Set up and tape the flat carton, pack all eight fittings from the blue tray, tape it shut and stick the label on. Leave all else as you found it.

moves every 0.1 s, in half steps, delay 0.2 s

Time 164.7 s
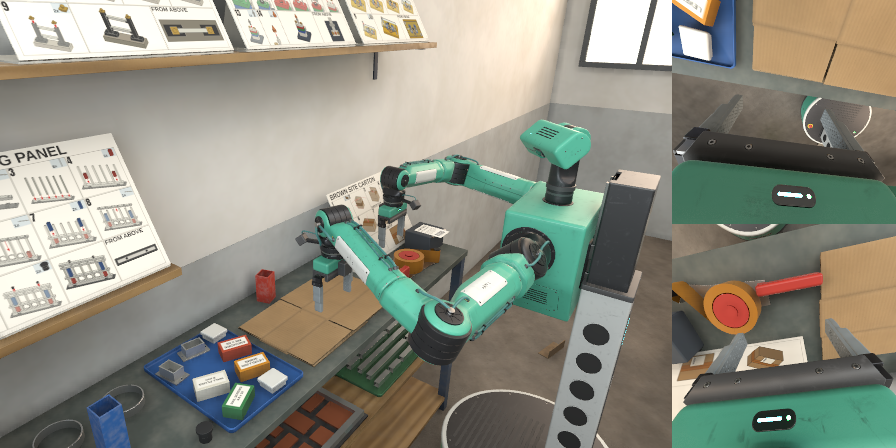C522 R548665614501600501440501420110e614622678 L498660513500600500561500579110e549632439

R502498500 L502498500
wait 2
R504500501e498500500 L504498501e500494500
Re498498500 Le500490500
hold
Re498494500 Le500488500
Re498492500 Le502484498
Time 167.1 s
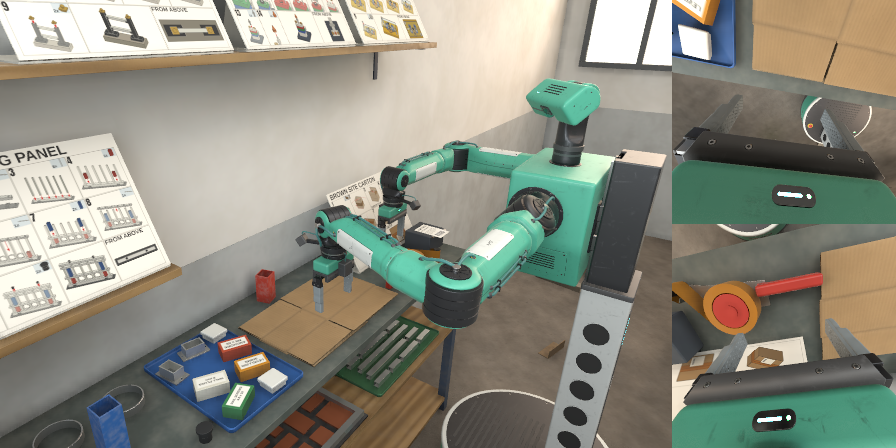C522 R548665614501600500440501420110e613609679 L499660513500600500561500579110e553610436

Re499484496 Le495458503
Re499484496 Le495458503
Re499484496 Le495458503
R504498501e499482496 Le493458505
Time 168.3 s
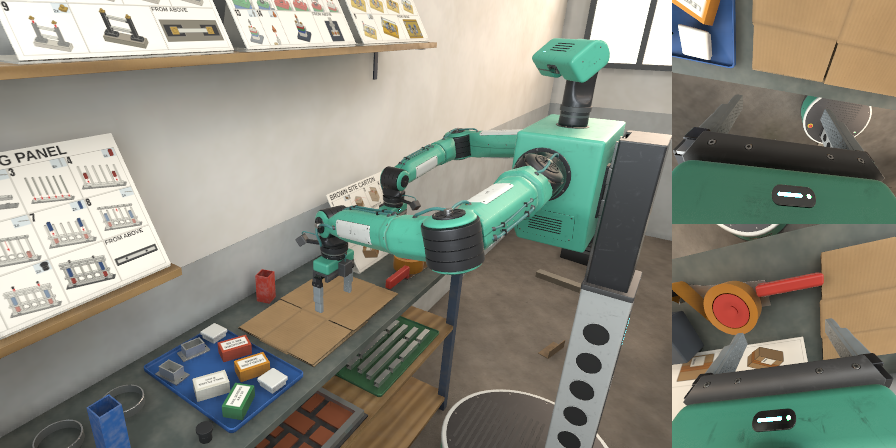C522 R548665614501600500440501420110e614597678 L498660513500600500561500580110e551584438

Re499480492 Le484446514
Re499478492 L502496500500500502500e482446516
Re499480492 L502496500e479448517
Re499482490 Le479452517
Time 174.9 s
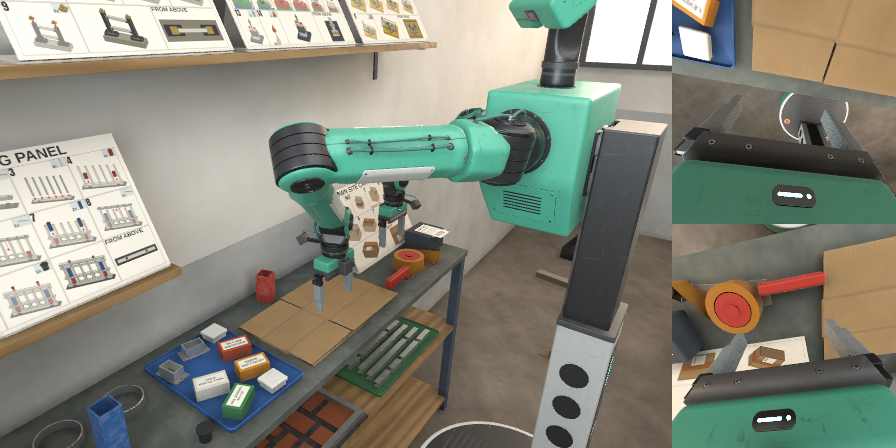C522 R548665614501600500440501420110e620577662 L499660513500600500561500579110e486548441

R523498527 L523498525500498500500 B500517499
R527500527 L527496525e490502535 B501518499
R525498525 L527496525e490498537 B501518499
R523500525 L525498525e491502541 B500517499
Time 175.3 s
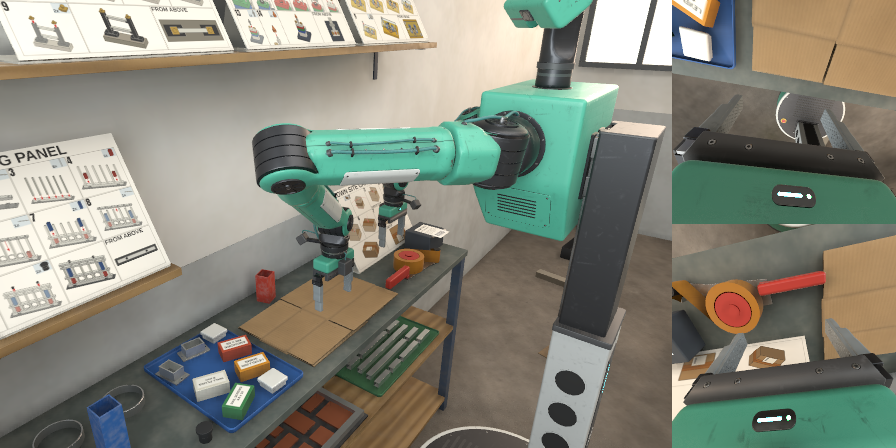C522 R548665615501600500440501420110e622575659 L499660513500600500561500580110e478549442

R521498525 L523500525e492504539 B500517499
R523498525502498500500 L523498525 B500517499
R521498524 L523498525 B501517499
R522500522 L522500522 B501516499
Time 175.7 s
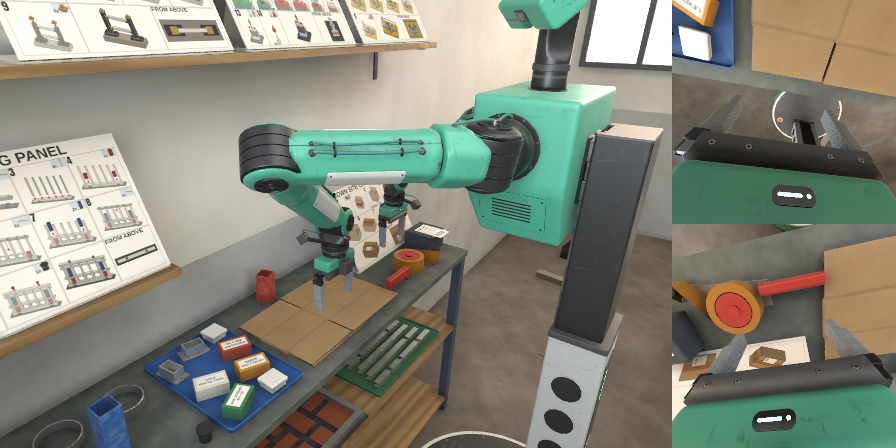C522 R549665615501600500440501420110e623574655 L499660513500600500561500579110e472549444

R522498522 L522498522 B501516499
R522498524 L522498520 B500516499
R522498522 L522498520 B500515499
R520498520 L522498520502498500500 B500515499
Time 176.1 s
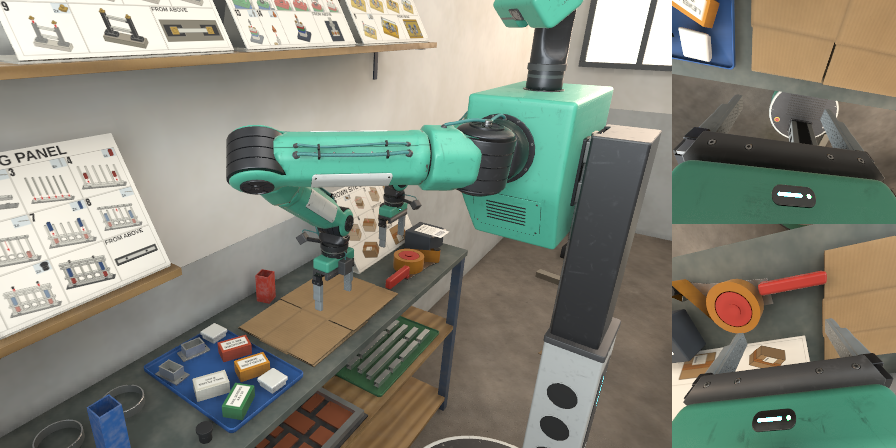C522 R549665615501600501440501420110e625573652 L499660513500600500561500579110e466550446

R518498520 L522498520e498504534 B500515499
R518498520 L520498520e498502534 B500514499
R518498520 L518498518e499500532 B501513499
R518500518 L518500518 B501513500
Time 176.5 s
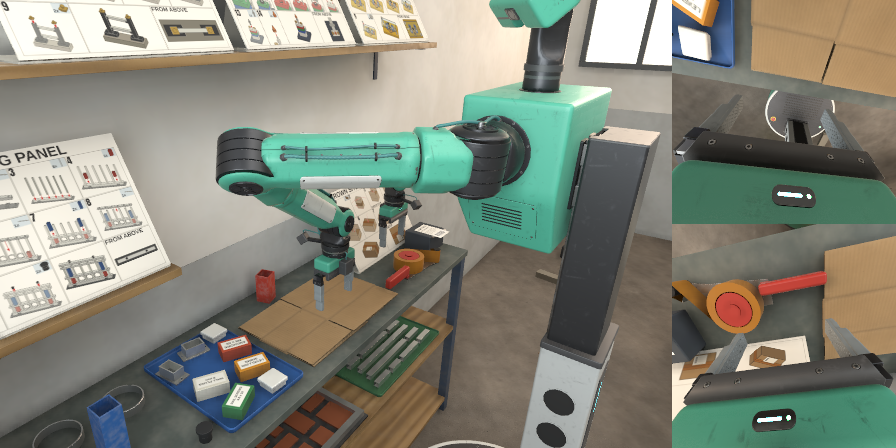C522 R549665614501600501440501420110e626572648 L499660513500600500561500579110e461551447

R518500520 L518498518 B500513499
R514498516e512490503 L516498516 B500512499
R515496514 L517498514 B500512499
R515498516500498500500 L517498514 B501511500
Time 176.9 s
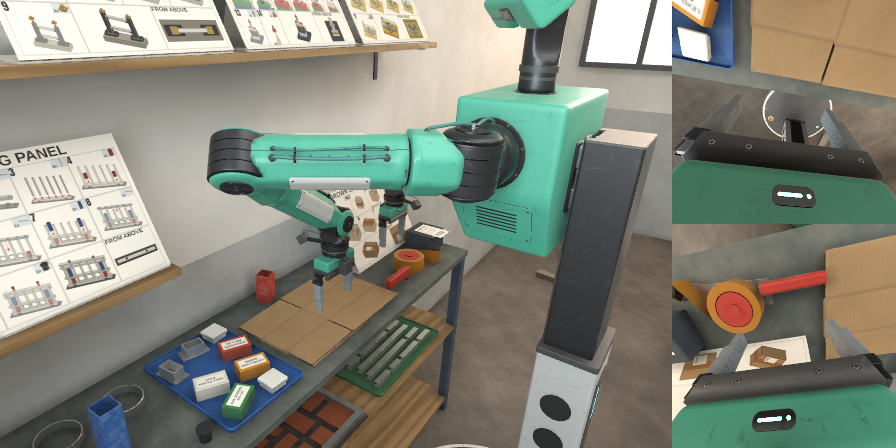C522 R549665615501600501440501420110e627571643 L499660514500600500561500579110e456552450

R515500516 L515500514 B500510499
R513498513 L515500514 B500510499
R513498513 L513498513 B500510499
R513498511 L513498509 B501509500
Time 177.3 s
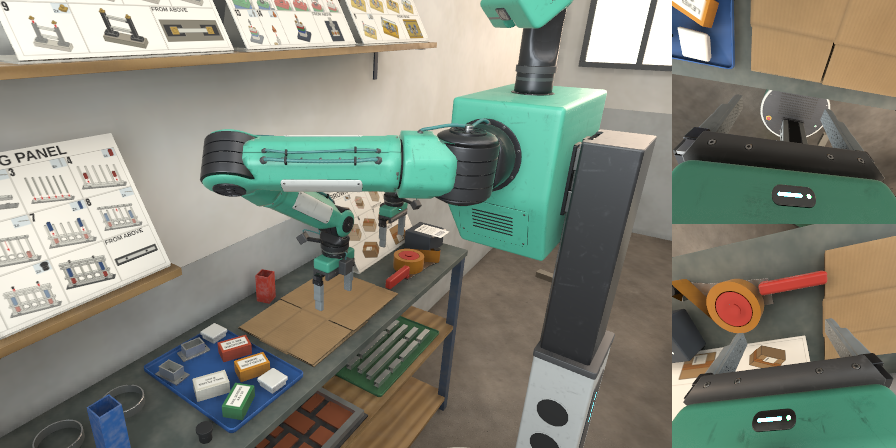C522 R549665615501600501440501420110e628570641 L499660514500600500561500579110e454553451

R511498509 L511498509 B500508500
R509498509 L511500509 B500507500
R509498509 L511498509 B500507499
R509498509 L509498507 B501506499
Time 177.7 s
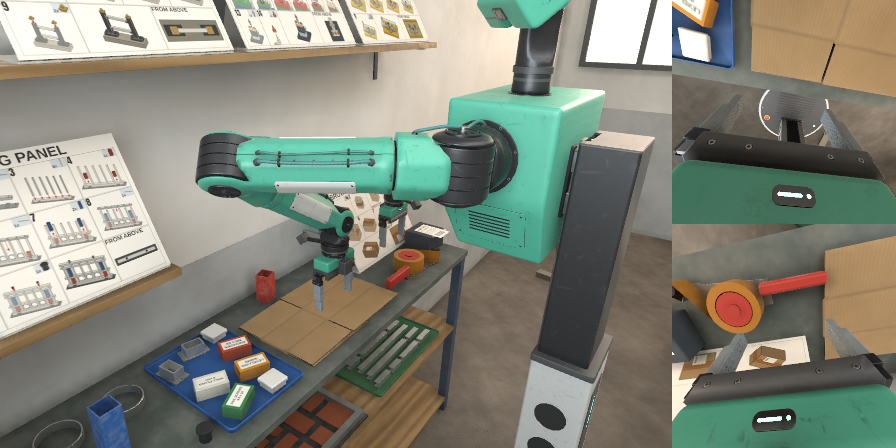C522 R549665614501600500440501420110e628569638 L499660513500600500561500579110e452554451

R509498507 L507498507 B500506500
R508498505 L508500505500498500500 B500505500
R506498503 L508498505 B500504500
R506498503 L506498503 B500503500
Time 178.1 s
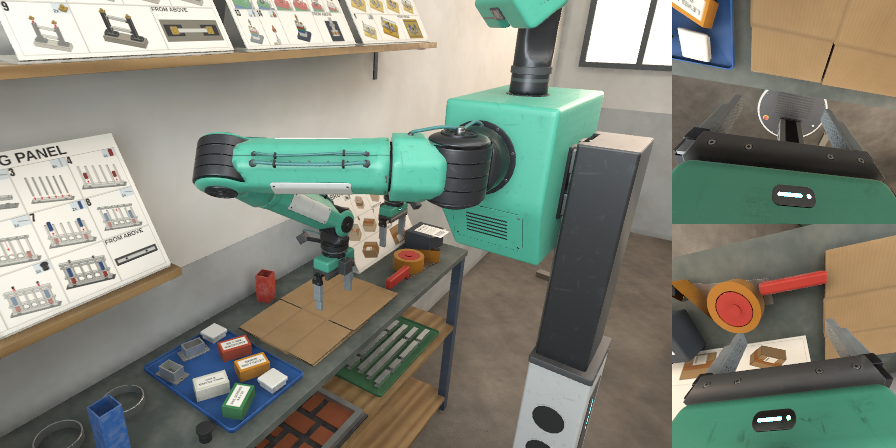C522 R549665615501600500440501420110e629569636 L499660513500600500561500579110e450554452

L504498502 B500503500
R504498502 L504500500
B500501500
R502498500
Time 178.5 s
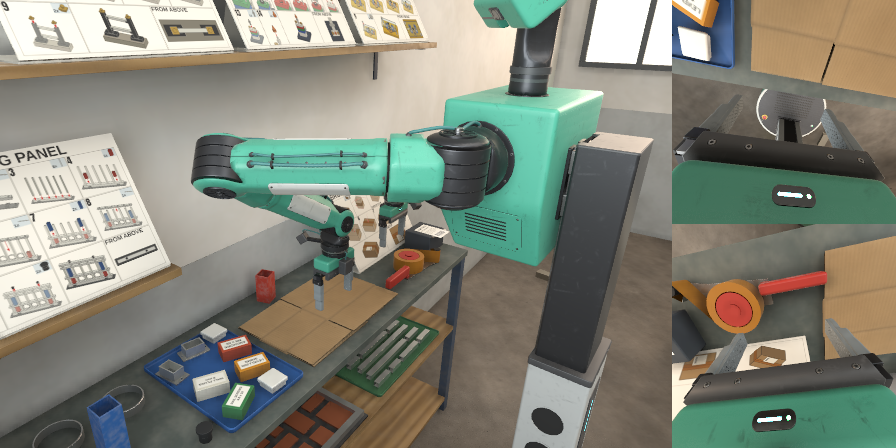C522 R549665614501600500440501420110e629569635 L499660513500600500561500580110e449555452

L502498500
hold
hold
hold
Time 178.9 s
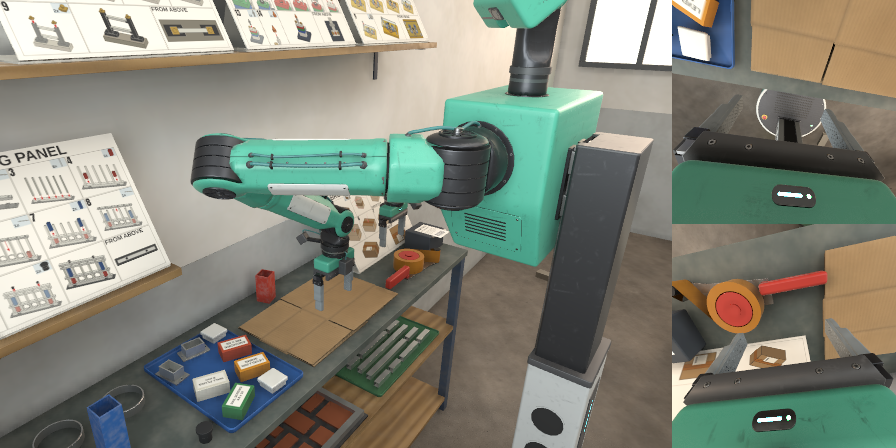C522 R549665615501600501440501420110e629569635 L499660514500600500561500580110e449555452

E490501
E466505
E431510
E399515
E378518
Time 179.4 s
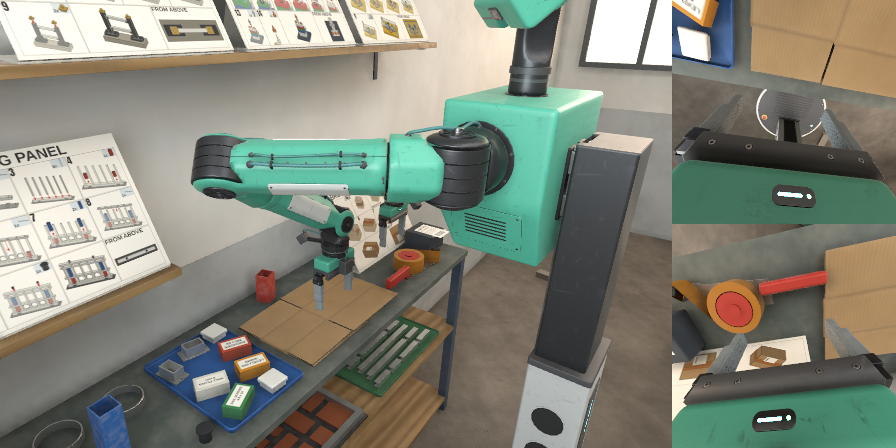C522 R549665615501600501440501420110e629569635 L499660514500600500561500580110e449555453

E374518
E387516
E417512
hold
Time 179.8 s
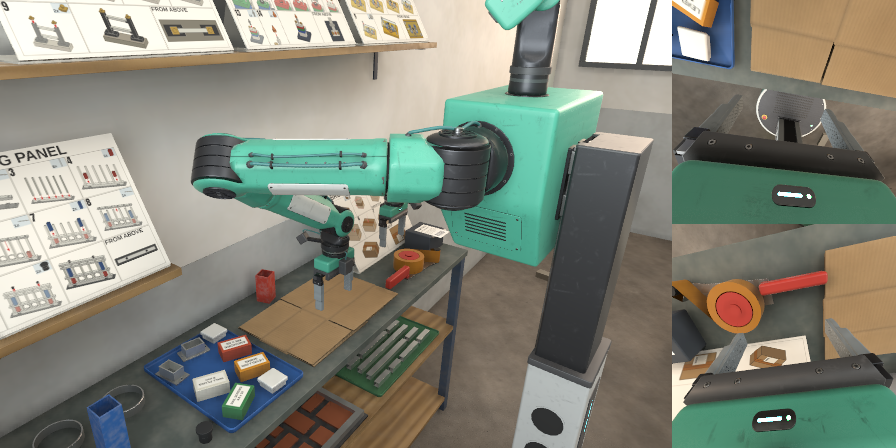C522 R549665615501600500440501420110e629569635 L499660514500600500561500580110e449555453

hold
hold
hold
hold
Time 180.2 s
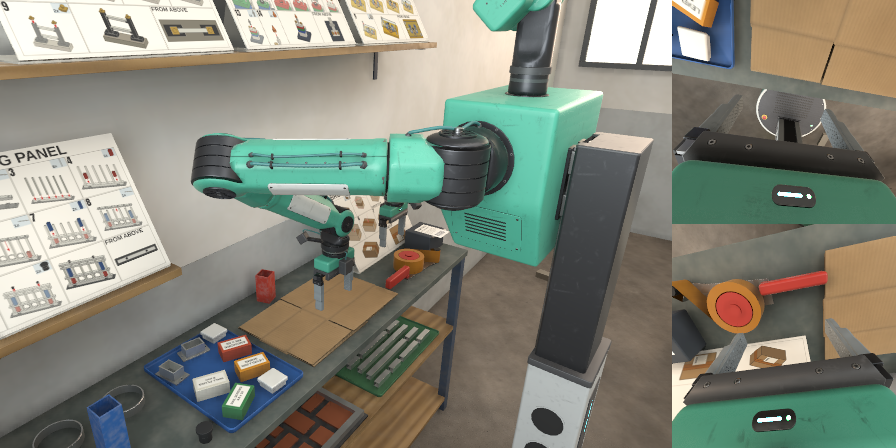C522 R549665615501600500440501420110e629569635 L499660514500600500561500580110e449555453

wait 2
R501514463515480503489 L499514537
R500530428532460505477 L495530576
R499540408538452505500 L496536596
R498538409538452505489 L493534596e524526586
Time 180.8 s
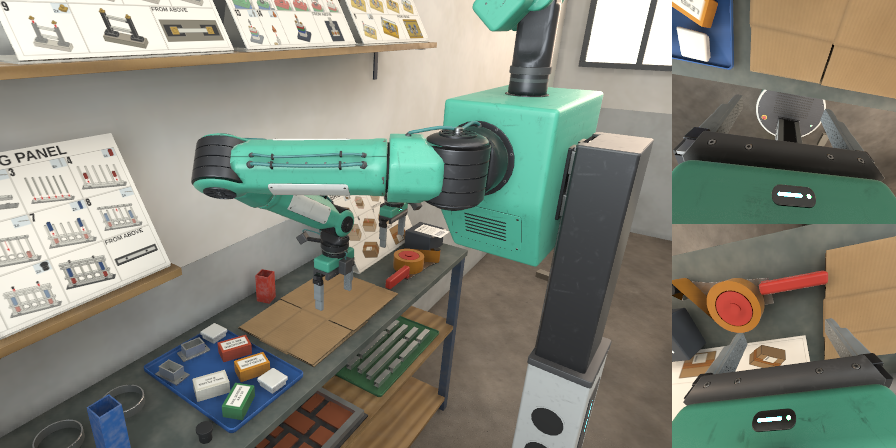C522 R549666612500600504444504417102e628569635 L499661516500600500560500580110e449556455

R496536407539452507500 L495534595
R496536407539452507489e411554470 L495534595
R496536407539452507500e403558461 L496536593
R496534407541452505489 L495536595501502502500
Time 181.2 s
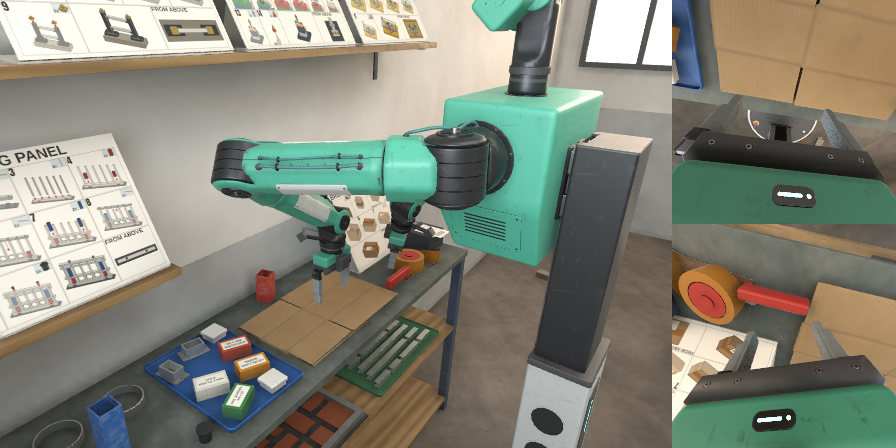C522 R548674594490595530475527407076e614578632 L498669537500600500561500580110e454562473

R495534406539452504500e421580441 L494536593
R495534406538450505488e441592432 L494534593
R495534406539450507500e466602427 L497534593
R494532404539452507489e486606423 L497532588
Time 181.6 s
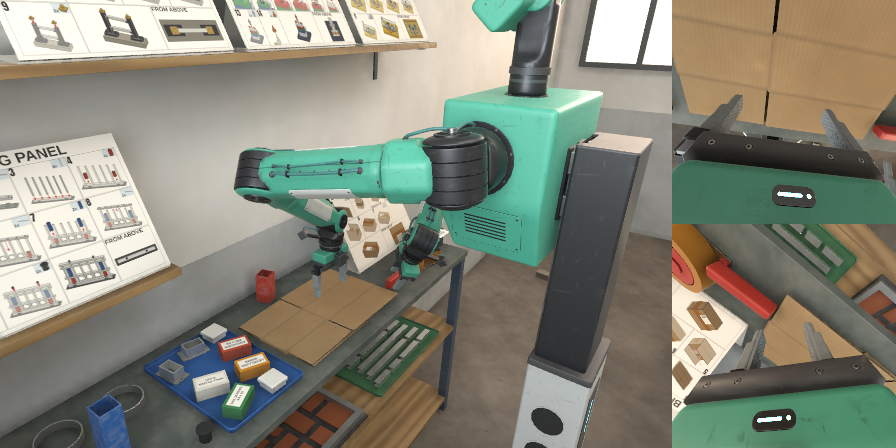C522 R547682575472582550505553415054e595593622 L497677557500600499561501579110e462570488

R495532403539452507500e502602421 L499520555
R494532401539452507489e509592420
R493532400539452507500e515584420
R494530404536454506500e518570428
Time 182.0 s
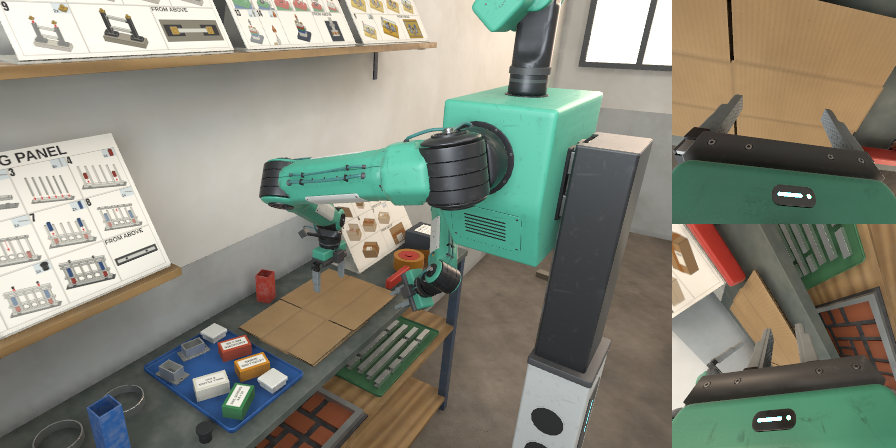C522 R545689555450566557529574439031e590614606 L496683575500600499561500579110e472578499

R496518439522470505500e514542457
R499506477 L500498500
R500500500500498500500
hold
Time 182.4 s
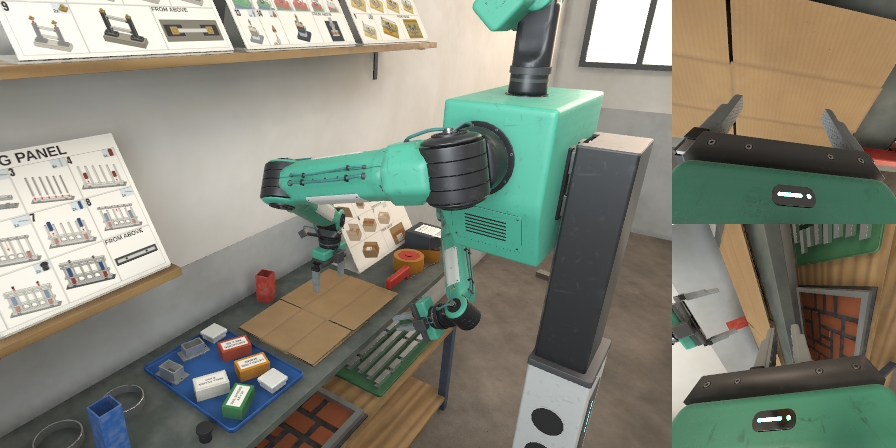C522 R544695537432550553539587469020e594629591 L496683574500600500561500579110e472578499

hold
hold
R500498497 L502496496
R502498496 L502496496
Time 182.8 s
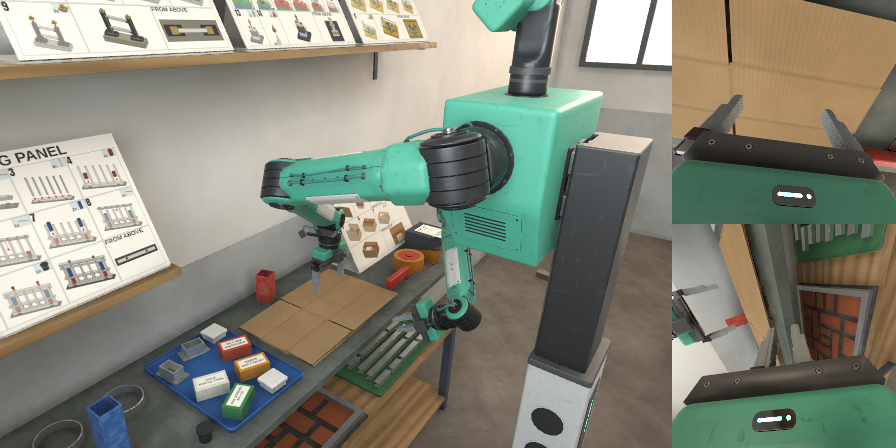C522 R544695538431550552540587470020e594629591 L496683575500600500561500579110e472578499

hold
R502498499
hold
hold
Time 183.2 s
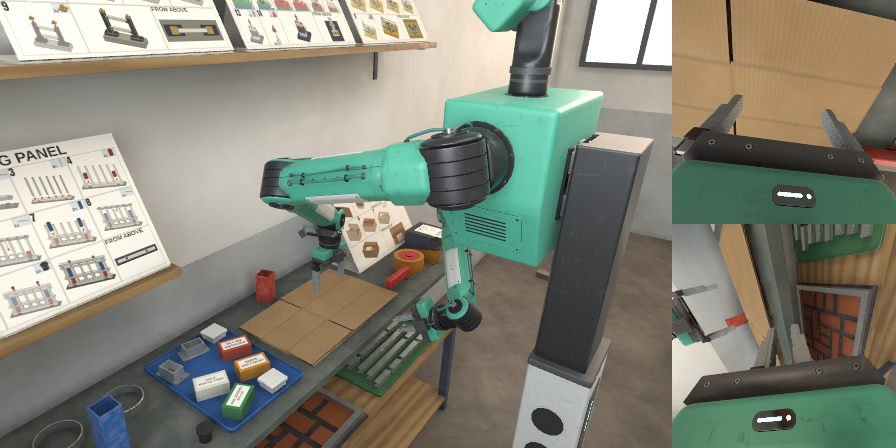C522 R544695537431550552540587469020e594629591 L496683574500600500561500579110e472578499

L502524499
L501550502
L504562502499500498500
L504556505e530544511
L503544500e525532511
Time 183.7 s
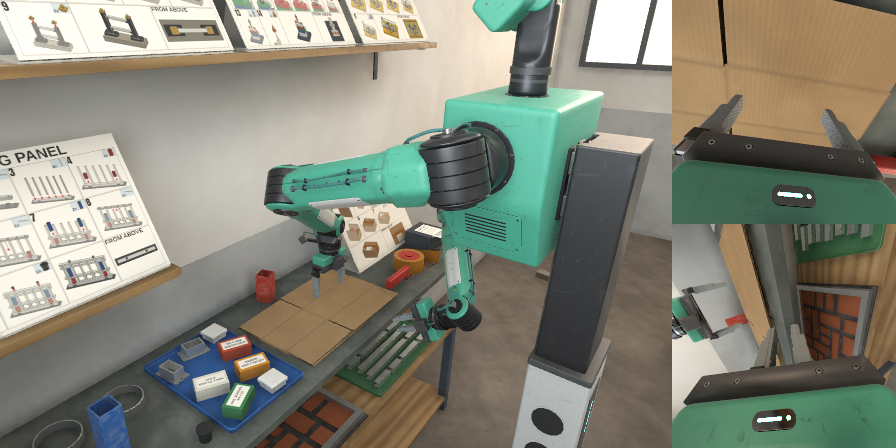C522 R544695537431550552540587469020e594629591 L496691575500600500561500579110e475585500

L503530497e517524504
L511514485e503510497
L521508472e492502491
L529510463e490500488
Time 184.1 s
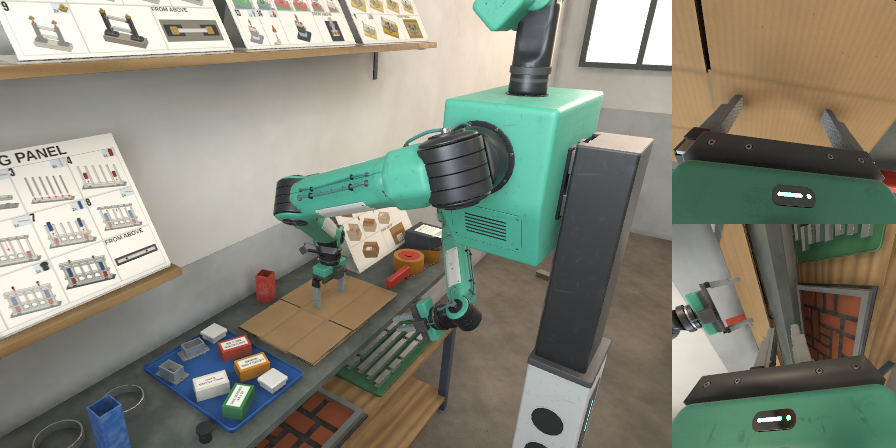C522 R544695537431550552539587469020e594629591 L496697575500600500561500579110e478589501

L531510462e490500488
L532510463
L531510462
L531510462
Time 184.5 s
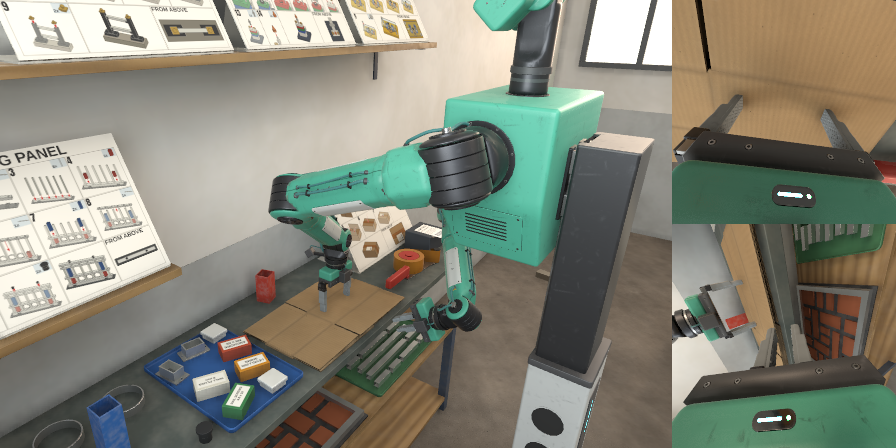C522 R544695537431550552540587469020e594629591 L502697569500600500561500579110e476587499

L529510463
L520508474
hold
hold
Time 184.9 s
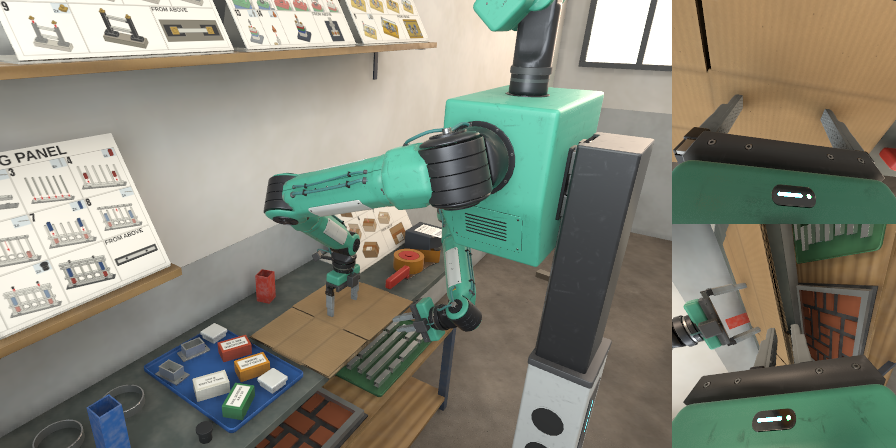C522 R544695537431550552540587469020e594629591 L507697563500600500561500579110e473586497

hold
R490504510e514502507
R482508522502502499500e527504511
R482506525e527502511
R486502517e520500509
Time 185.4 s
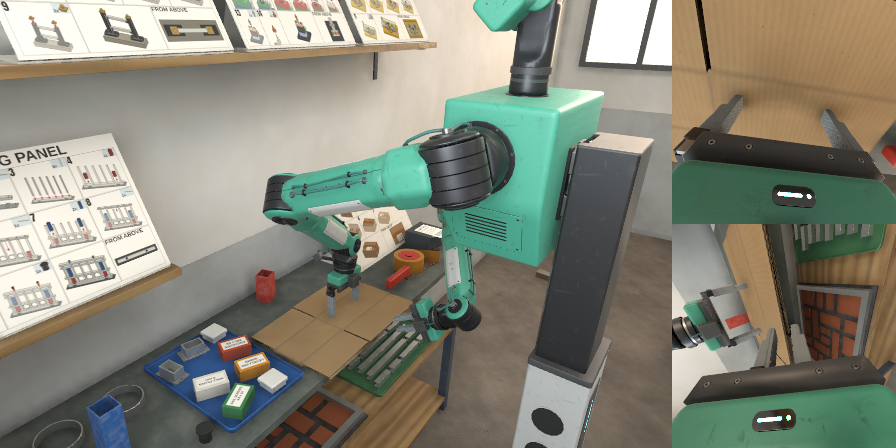C522 R543695538431550552539587469020e595629592 L507697563500600500561500579110e473586497

R486500511e516500507
R486498511501500502500e515502506
R489492509504500505500e515504503
R491484505506500511500e517508499
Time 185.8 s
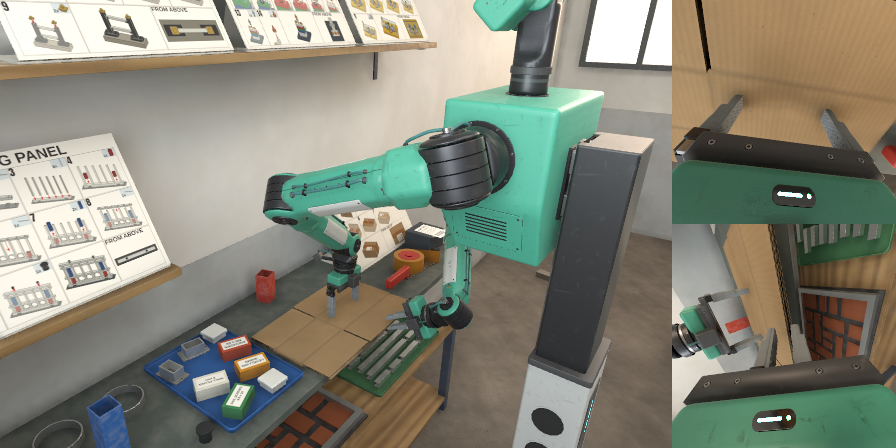C522 R540696542432550553540587469020e600630593 L507697563500600500561500579110e473586497

R493482504514500520500e528518487
R491486508520500528500e541528477
R489492515523500528500e542528476
R488496523519500523500e533518483
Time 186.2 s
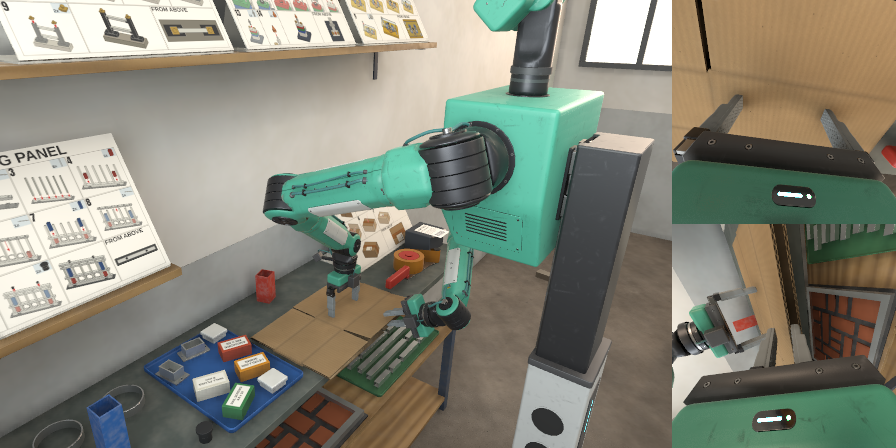C522 R538694544429542556533591474021e604632592 L507697563500600500561500579110e473586497

R481498534513500515500e516502500
R477500542508500509500e500492513
R483500530
R492500512501500502479
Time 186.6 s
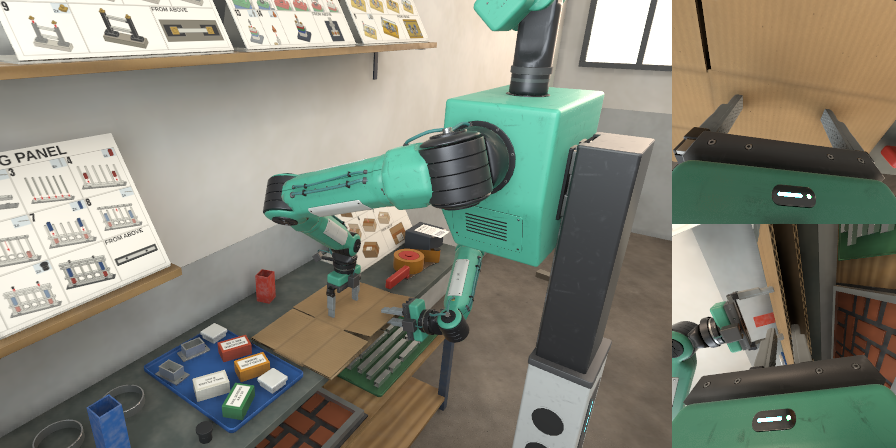C522 R535694550423522560517598487021e611636589 L507697563500600500561500579110e473586496

R500504500
R500508497
R500506497
hold
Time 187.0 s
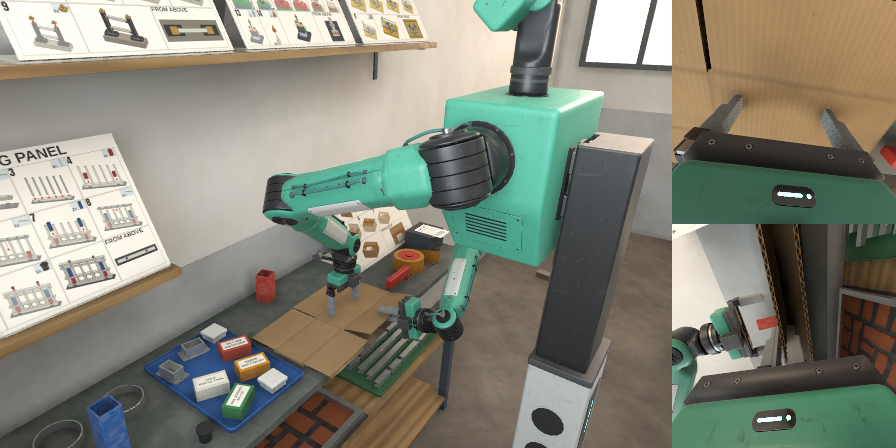C522 R533695552423521560516598488003e610635590 L507697563500600500561500580110e473586496

hold
hold
hold
hold
R500498500499498498500 L483470496e486478493
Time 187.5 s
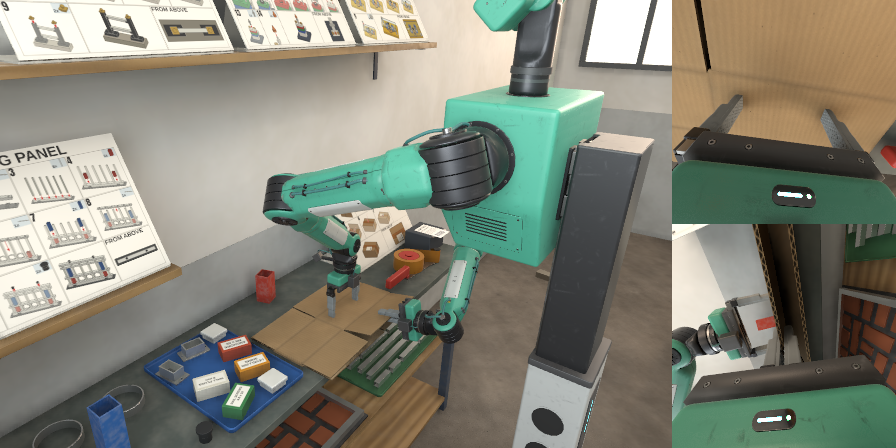C522 R533696552423520561516598488003e610636589 L507697563500600500561500579110e473586496

L463434496e470448486
L451408497502506499500
R500496497497500497500 L453412490502516496500
R497466500490500485500 L452420480499530493500
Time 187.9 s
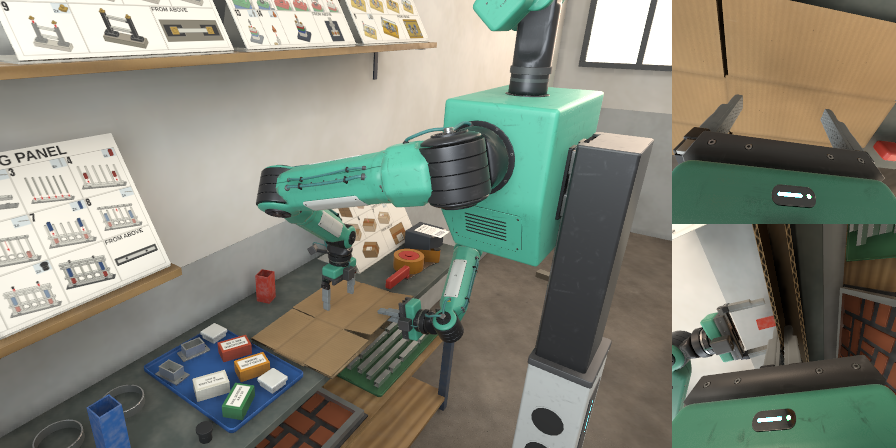C522 R533695553422520560515598488003e611636589 L502689562500600500561500579110e470581495

R494434502481500474500 L453428471500542490500
R491416508476500471500e500452562 L454432466501548489500e464456447
R488414510476500471500e493452558 L454434463501550489500
R480416514477500469500e489452553 L454436463501552489500
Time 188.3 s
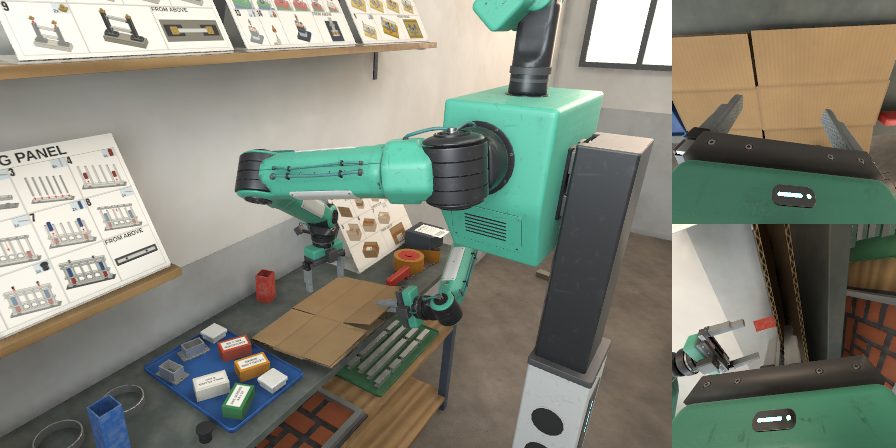C522 R532686553426534558527594479003e612632595 L492673558506600500578495562110e461570486

R477418516477500472500e486452545 L454436463501552489500
R471422521477500472500 L454434463501552489500
R466424525476500471500 L453434461501552489500
R462428529476502471500 L454436460501554489500
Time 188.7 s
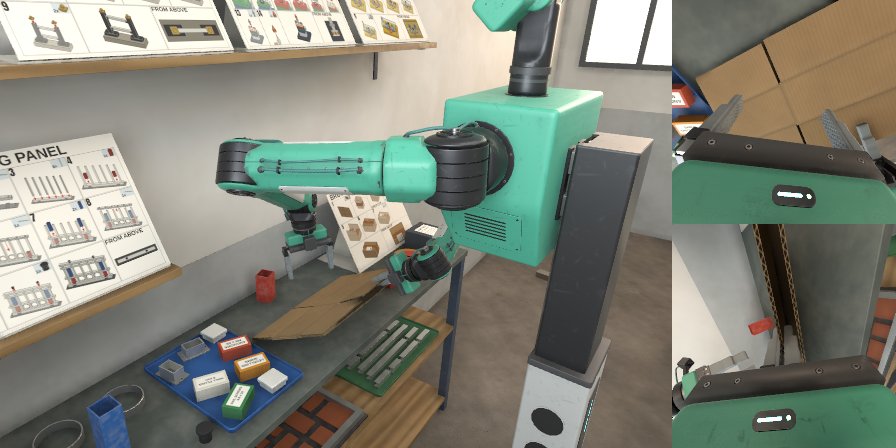C522 R528669556436558550546581465003e610622606 L482659551514599498595488529110e455561474

R460430530479502471500 L454436463501554489500
R455436534479502471500 L454436463500552487500
R452440537477500472500e462444526 L454436460498552488500e493474469
R449444539476500471500e477464519 L453434461501552489500e496470473
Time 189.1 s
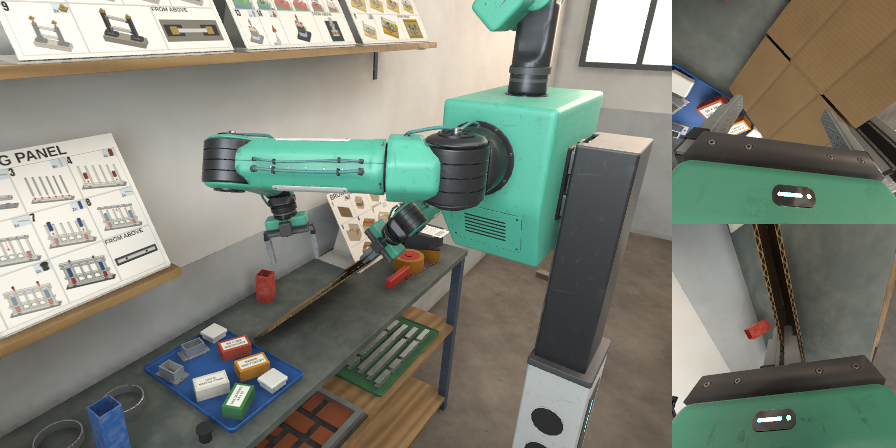C522 R520654563451578539562563453003e604612613 L472646543520598492597479491110e451556463

R446448542477500472500e459450516 L453434461501552489500
R445456543477502472500 L453434461501552489500
R440458547477502472500 L457438463500550490500
R440466547477502472500 L473460476501532494500
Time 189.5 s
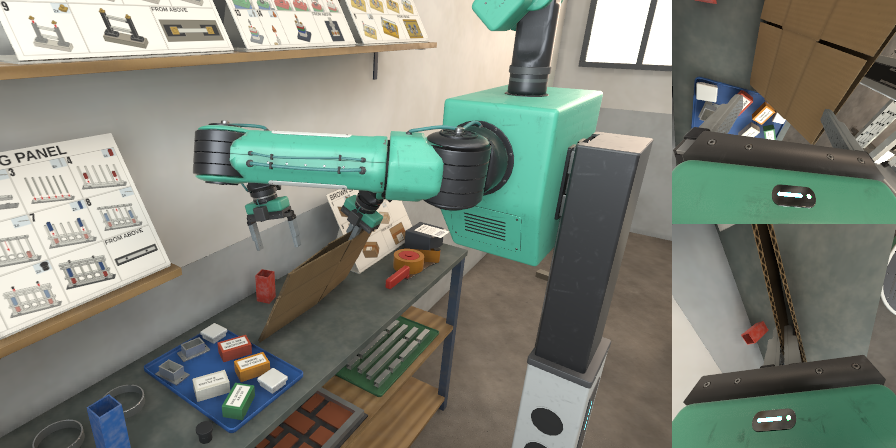C522 R508643571469592525573539445003e597602617 L461632535524596485585472456110e449550455

R438470548478500474500 L492486491
R437476549478500474500
R441478548480502475500
R464486529487502485500
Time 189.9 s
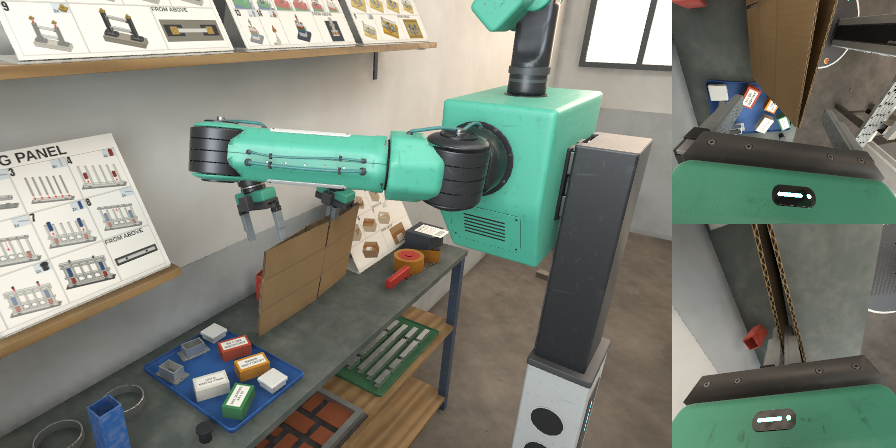C522 R495637581490599508579513440003e585593617 L456626531524595481574469441110e449548451

R488494510
hold
hold
hold
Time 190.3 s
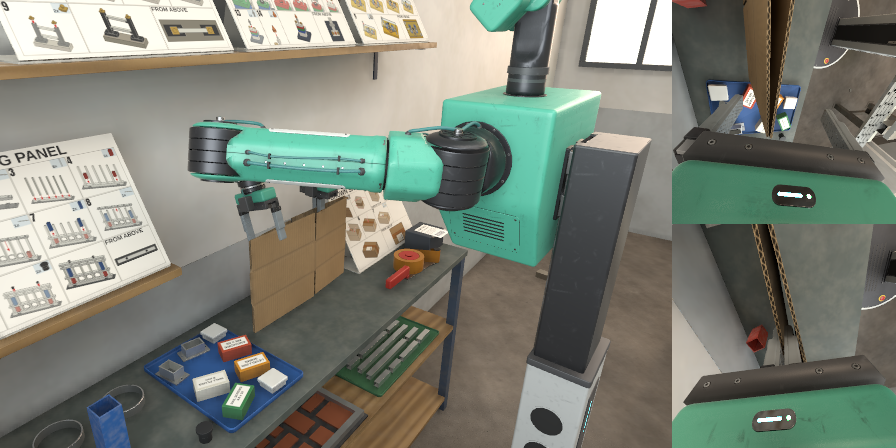C522 R488635587500600501579500439003e576589614 L456626531524595480574469441110e449548452

hold
R503500500 L501500502
R503500500
R504498502 L504498502
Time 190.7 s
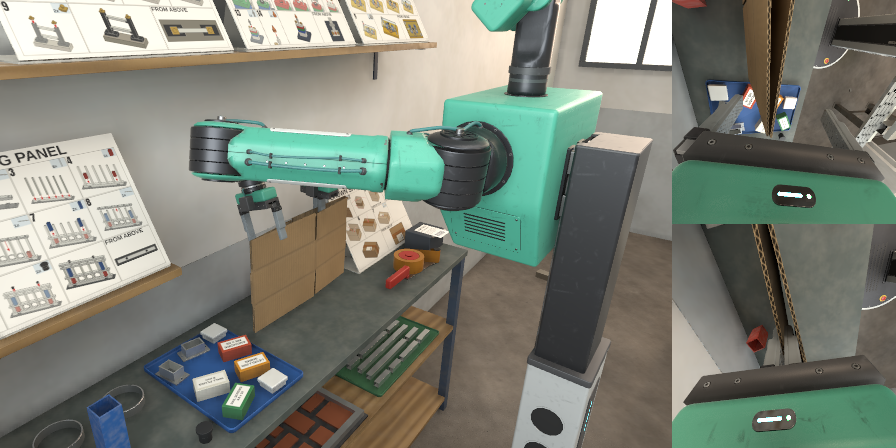C522 R488635587500600501579501439003e577589614 L456626531524595480574469441110e449548452

hold
hold
hold
R521498493497520500500 L517498502
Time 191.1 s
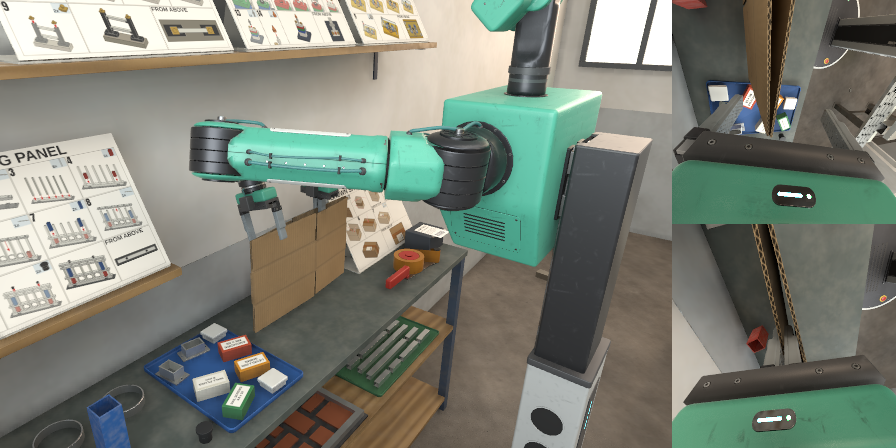C522 R488635587500600501579501439003e577589614 L456626532524595480574469441110e449548452

R541498487497540500500 L529498507
R550498485498548501500 L528498516
R549498483500548500500 L521498522
R543500483499550498500 L516500526e505502535
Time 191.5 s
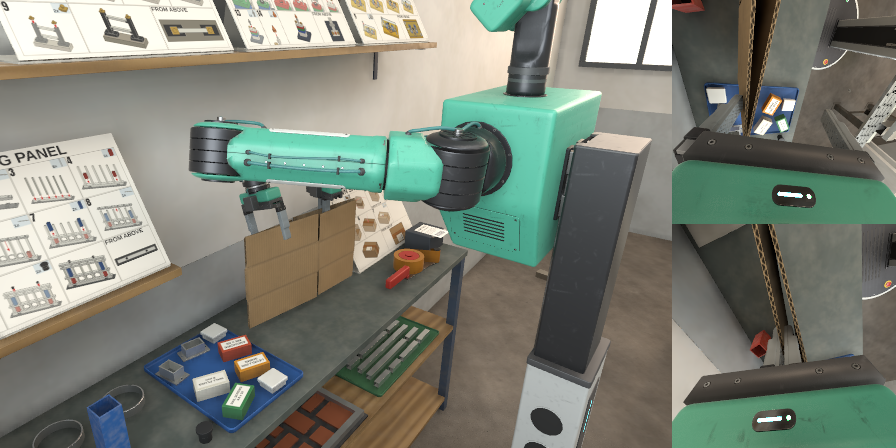C522 R493635586500600500567500425003e580591615 L459626533524595480574469441110e449548453

R536500478499552498500 L513500525e505500532
R532502476500552500500 L513502525e506502529
R528502474500552500500 L513502525
R524504473500552500500e506514498 L515504524
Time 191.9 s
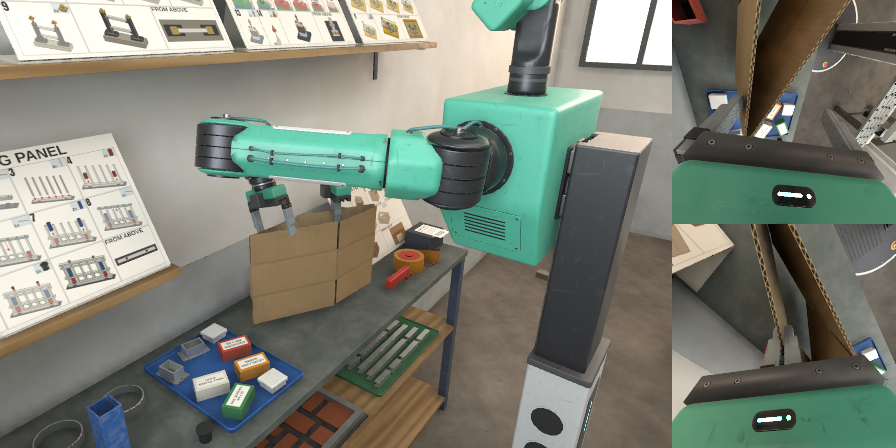C522 R502635582500600500537500407003e586596616 L462626538524595480574469441110e450548458

R521504472499552498500e501496504 L515502524
R514504473498552501500e498498501 L512504524
R508504472500552500500e494508492 L512504524500500500497
R506506472499552498500e490512488 L512506524501500502500
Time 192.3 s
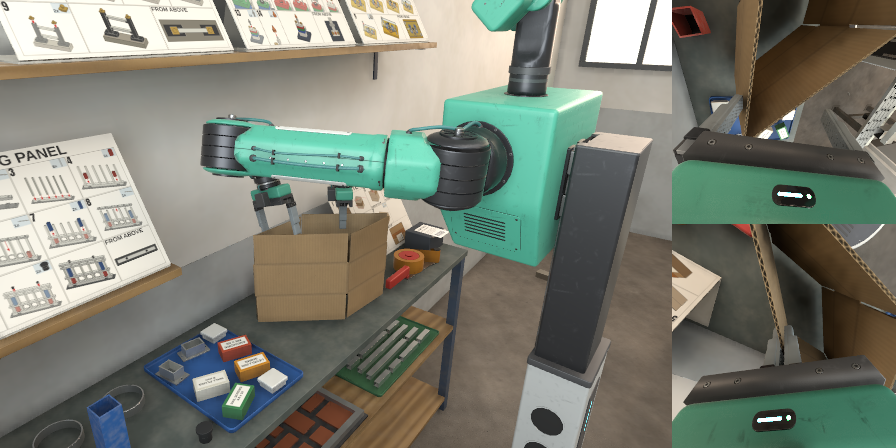C522 R506637576500600500502500400003e588598616 L464627543524595480574469441110e451549463

R503504472499550498500e488498495 L509508526503500503464
R497506474500550500500e485498494 L500516534508500509500
R492508478500550500500e483510486 L492524540514500517460
R491510479498546501500e486518480 L484528544522500526461
